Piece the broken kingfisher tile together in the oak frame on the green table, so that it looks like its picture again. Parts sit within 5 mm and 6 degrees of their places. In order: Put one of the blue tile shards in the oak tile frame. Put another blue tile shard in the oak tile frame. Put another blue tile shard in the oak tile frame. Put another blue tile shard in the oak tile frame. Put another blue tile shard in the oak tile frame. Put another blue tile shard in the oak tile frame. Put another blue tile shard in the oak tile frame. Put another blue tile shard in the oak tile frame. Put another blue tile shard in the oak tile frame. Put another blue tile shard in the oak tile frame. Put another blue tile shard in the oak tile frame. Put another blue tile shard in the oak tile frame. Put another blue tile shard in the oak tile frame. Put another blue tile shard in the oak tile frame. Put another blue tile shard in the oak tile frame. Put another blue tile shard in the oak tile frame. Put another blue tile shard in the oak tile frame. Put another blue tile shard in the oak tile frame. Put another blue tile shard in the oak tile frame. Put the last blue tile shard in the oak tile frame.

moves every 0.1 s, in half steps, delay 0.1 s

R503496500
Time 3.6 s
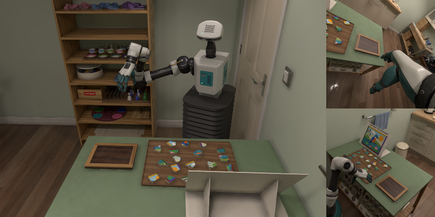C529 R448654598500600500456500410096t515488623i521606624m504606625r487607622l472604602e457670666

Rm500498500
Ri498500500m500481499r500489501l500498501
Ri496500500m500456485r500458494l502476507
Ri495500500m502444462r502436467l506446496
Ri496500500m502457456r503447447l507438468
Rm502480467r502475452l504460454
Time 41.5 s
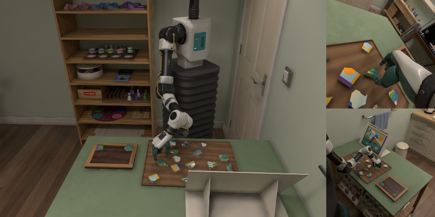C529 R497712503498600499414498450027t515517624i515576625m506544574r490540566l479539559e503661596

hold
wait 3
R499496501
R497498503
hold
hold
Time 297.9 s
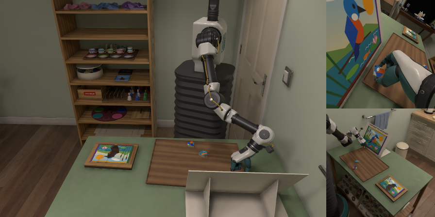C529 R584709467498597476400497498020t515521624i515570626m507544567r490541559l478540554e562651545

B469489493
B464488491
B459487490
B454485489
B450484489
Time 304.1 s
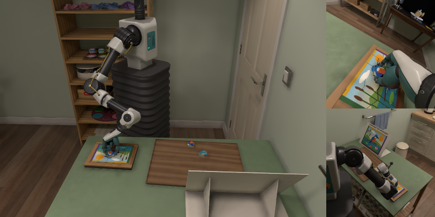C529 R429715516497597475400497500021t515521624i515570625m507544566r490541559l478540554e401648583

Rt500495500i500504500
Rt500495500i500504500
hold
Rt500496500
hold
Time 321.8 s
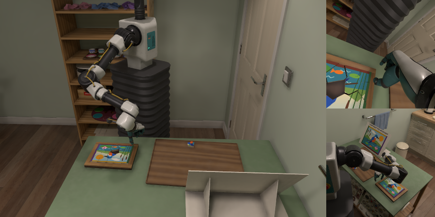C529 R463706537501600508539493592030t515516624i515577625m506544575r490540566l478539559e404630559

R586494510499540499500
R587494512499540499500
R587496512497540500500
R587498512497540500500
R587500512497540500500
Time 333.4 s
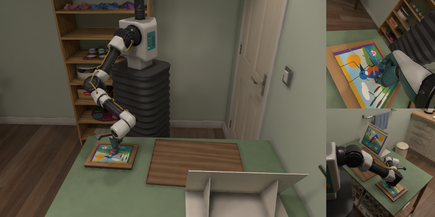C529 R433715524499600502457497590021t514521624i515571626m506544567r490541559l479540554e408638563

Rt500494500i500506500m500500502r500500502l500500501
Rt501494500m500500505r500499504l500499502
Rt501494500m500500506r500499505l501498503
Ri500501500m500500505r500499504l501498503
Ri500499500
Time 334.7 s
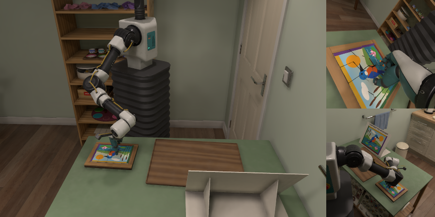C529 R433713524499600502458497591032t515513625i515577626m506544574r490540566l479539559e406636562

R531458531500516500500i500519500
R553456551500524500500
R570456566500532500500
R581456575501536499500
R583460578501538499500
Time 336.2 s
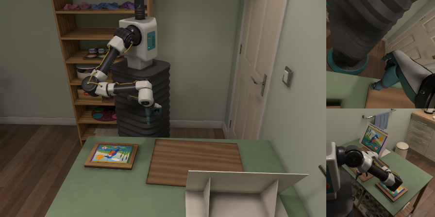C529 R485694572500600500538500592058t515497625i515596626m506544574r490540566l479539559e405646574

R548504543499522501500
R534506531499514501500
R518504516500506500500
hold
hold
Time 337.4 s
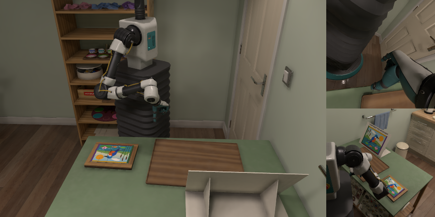C529 R493695578500600500548500588058t515497625i515596626m506544574r490540566l479539559e413657587

R503498503
hold
hold
hold
hold
hold
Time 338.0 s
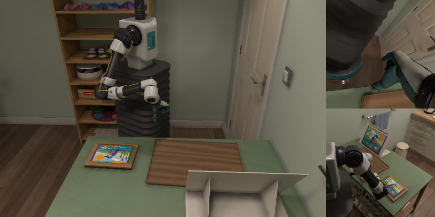C529 R493695578500600500548500588058t515497625i515596626m506544574r490540566l479539559e413657588

hold
hold
hold
hold
hold
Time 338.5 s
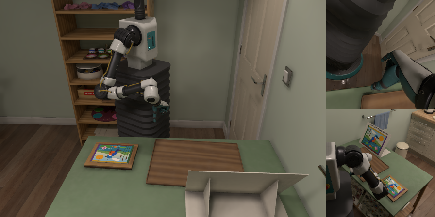C529 R493695578500600500548500588058t515497625i515596626m506544574r490540566l479539559e413657588

done
